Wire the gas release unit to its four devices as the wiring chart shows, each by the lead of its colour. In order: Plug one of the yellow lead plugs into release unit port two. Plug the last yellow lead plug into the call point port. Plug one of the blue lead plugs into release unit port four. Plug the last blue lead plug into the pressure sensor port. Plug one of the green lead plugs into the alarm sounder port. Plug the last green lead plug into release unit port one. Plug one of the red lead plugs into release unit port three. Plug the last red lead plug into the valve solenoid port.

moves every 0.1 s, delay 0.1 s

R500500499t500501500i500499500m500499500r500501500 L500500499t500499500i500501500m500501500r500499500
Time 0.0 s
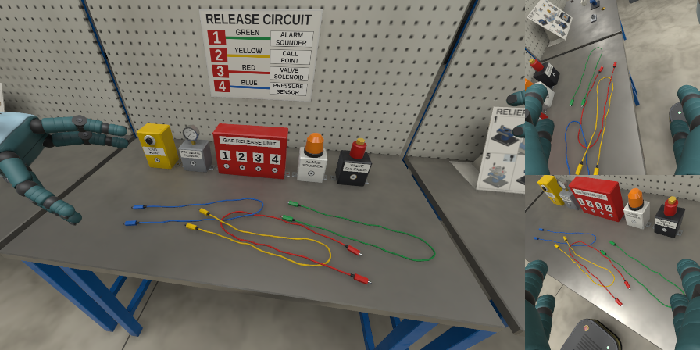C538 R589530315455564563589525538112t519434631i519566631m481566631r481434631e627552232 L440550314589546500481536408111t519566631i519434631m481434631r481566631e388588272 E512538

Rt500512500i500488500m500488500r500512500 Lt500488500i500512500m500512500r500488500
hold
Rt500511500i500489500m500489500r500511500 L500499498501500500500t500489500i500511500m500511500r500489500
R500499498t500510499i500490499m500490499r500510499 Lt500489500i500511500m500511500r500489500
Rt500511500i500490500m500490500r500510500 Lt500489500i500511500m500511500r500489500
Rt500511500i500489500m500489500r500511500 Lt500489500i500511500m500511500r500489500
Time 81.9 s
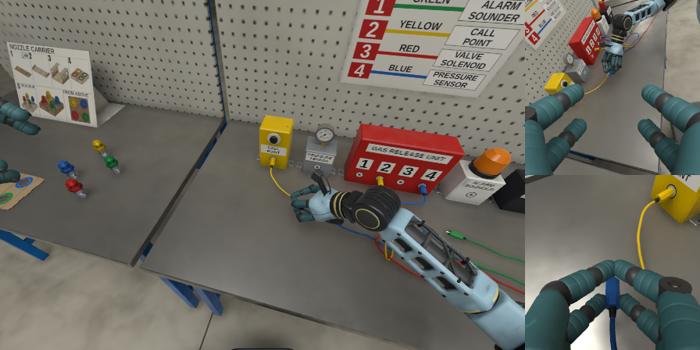C549 R526627339449566555574501567000t519497630i519507631m481512631r481488631e603604251 L424545302587546518500536407050t519533631i519467631m481467631r481533631e382584250 E500548

R514500518505527498500
R514501518506527499500
R514502517507526500500
R514503516508526501500e473518493
R513505515509526501500
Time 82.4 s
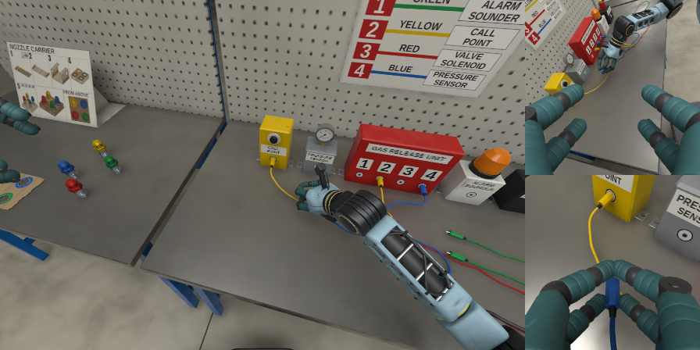C549 R531627347473563573593496537000t519497630i519507631m481512631r481488631e594611250 L424545302587546518500536407050t519533631i519467631m481467631r481533631e382584250 E500548

R513506515510525502500
R513506515511525502500
R513506515511525502500
R513506515511525502500
R513507515511524502500
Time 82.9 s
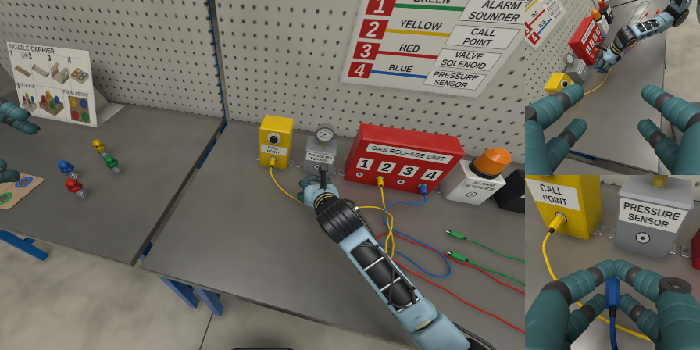C549 R538628355502550587600497500000t519497630i519507631m481512631r481488631e579618246 L424545302587546518500536407050t519533631i519467631m481467631r481533631e382583250 E500548

R512509516511522502500e467507500
R511512516511519501500
R508514515510513501500
R506515513508508500500
R504511508
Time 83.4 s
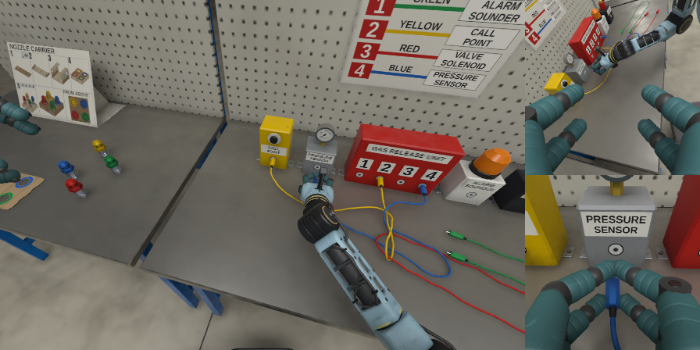C549 R542632361521539590597500477000t519497630i519507631m481512631r481488631e570621246 L424545302587546518500536407050t519533631i519467631m481467631r481533631e382584250 E500548

R502507504
hold
hold
hold
hold
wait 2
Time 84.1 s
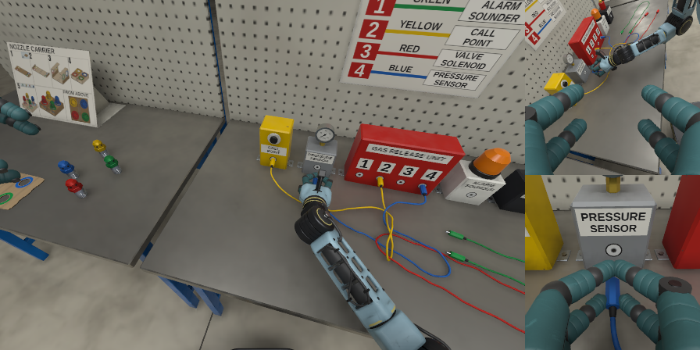C549 R542634363523536590597501475000t519497630i519507631m481512631r481488631e568621247 L424545302587546518500536407050t519533631i519467631m481467631r481533631e382584250 E500548

R502499499
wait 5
R502500501
R504500510499501500500
R506500521497502500500
R508500528496502500500
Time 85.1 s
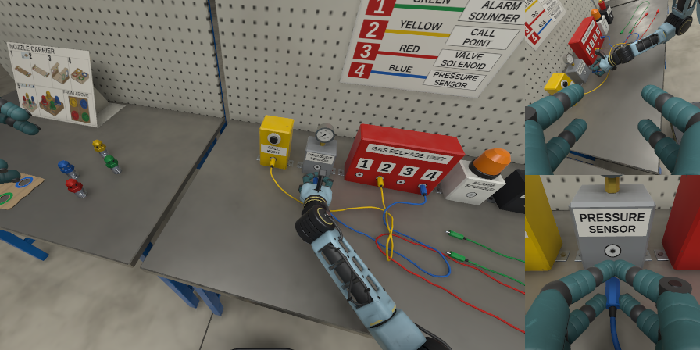C549 R543634364523536590597500475000t519497630i519507631m481512631r481488631e568620249 L424545302587546518500536407050t519533631i519467631m481467631r481533631e382584250 E500548

R508500531
R507499526498501501500
R506499521
R506499516
R505499514
